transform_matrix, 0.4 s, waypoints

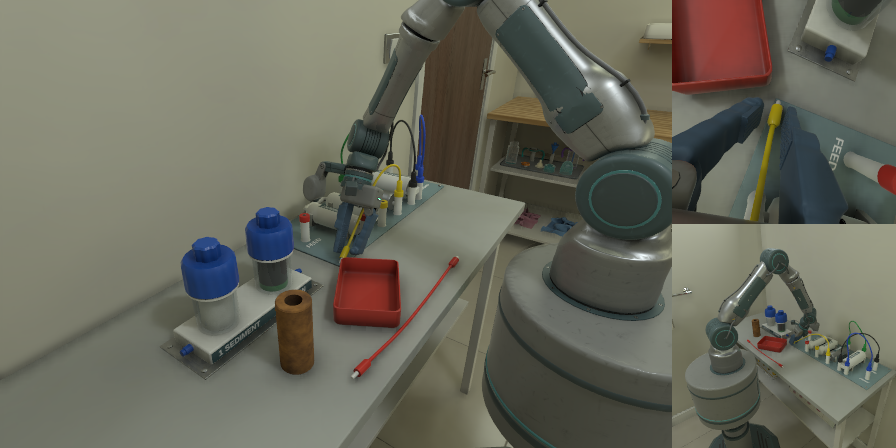R 465 224 31, -22 43 -87, 89 46 0, 27. Base. Camera -206 664 508, 75 -48 -46, -54 -84 0
matrix: -0.407 0.886 -0.224 0.465 0.774 0.464 0.430 0.224 0.485 0.001 -0.875 0.031; gripper: 0.027
base: 0.000 0.000 0.000

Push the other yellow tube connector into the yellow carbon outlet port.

matrix: -0.407 0.886 -0.223 0.465 0.775 0.464 0.428 0.222 0.483 0.001 -0.876 0.031; gripper: 0.000
